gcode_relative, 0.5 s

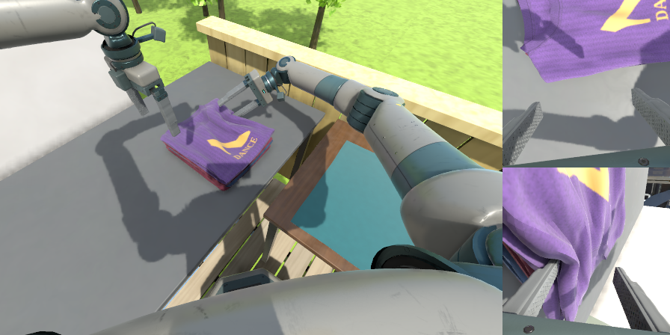R 748 -57 914, -6 88 -47, -4 47 88, 79. L 599 150 1033, 0 0 -100, -75 -66 0, 128. Base. Head -12 55. Camera 124 -15 1419, 56 -12 -82, -21 -98 0

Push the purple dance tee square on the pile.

T1 G91 G1 X2.8 Y-17.0 Z7.8 A0.0 B0.0 C0.0 S78.9
